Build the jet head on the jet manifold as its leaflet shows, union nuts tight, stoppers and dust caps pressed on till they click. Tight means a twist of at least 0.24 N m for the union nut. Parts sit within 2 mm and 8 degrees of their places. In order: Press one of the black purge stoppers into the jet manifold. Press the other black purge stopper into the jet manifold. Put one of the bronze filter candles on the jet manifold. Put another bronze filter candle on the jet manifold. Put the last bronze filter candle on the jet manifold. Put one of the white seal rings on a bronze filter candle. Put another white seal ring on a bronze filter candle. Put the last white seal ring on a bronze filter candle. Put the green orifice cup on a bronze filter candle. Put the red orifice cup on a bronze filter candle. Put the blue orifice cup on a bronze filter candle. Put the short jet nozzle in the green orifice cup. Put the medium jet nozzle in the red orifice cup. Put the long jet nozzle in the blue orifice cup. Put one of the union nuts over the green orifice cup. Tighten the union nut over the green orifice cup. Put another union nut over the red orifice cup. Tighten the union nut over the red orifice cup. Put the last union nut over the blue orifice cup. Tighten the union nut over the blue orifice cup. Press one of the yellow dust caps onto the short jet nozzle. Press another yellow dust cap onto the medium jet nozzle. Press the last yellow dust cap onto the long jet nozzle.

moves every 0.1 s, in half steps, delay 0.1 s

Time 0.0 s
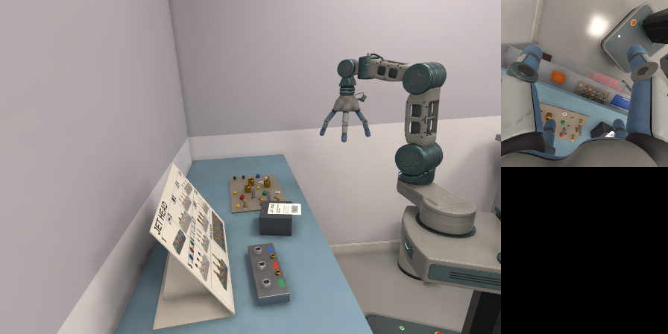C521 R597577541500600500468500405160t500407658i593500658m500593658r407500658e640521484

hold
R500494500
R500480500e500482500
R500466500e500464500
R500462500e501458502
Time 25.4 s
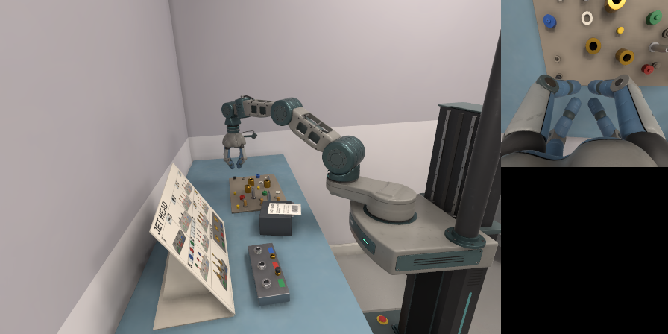C521 R475613563496600503437500422024t500478658i521500657m500522657r479500658e532547513

R486510557516500515500
R489512536512500511500
R494510518
R497504508
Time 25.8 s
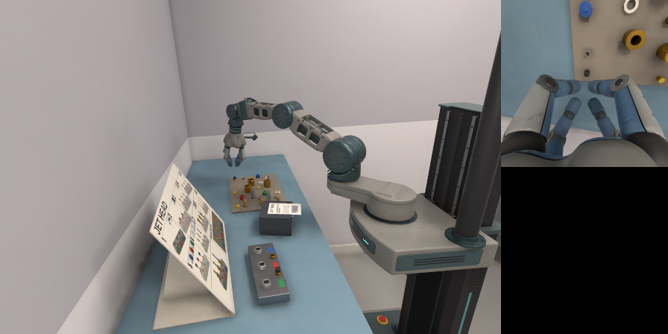C521 R473615576486598513437502422024t500478658i521500657m500522657r479500658e534550517

hold
R499498498501500502500
hold
hold
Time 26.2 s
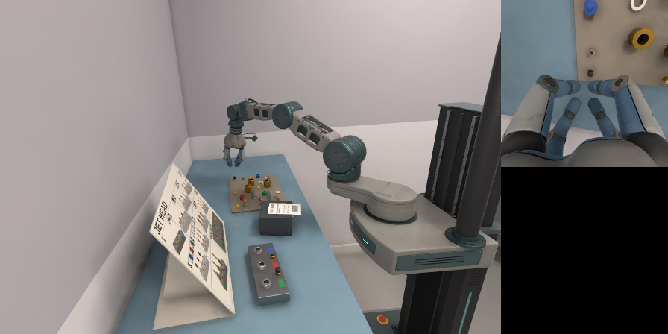C521 R472616577485598514437502422024t500479658i521500657m500522657r479500658e534550517

R500522500499500498500
R497546500496500495500
R497564500495500494500
R497566500495500494500
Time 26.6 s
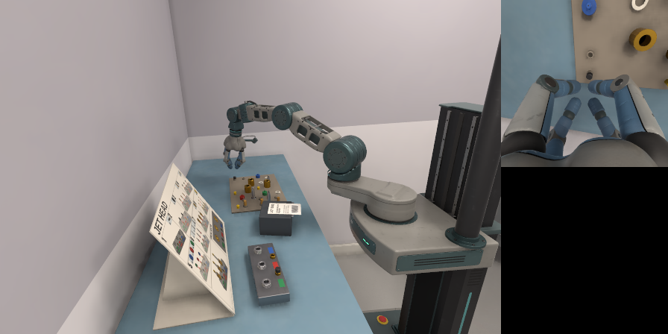C521 R472621577486598513437502422024t500478658i521500657m500522657r479500658e533553518

R500556500
R500544500499500498500
R500530500
R500520500
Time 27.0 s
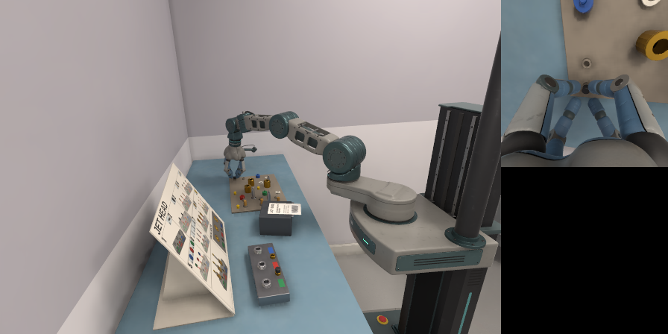C521 R472633577489599510437502422024t500479658i521500657m500522657r479500658e531560520

R500510500
hold
hold
Rt500505500i496500500m500495500r506500500
hold
